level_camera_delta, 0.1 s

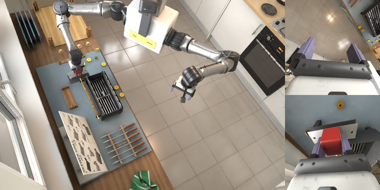R -251 1468 962, 0 100 0, 89 0 46, 44. L 386 1063 608, 0 100 0, -89 0 46, 94. Base. Camera 2454, 14 87 47, 99 -16 0

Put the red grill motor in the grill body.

R505508490500500500490 L500500500 B500500500
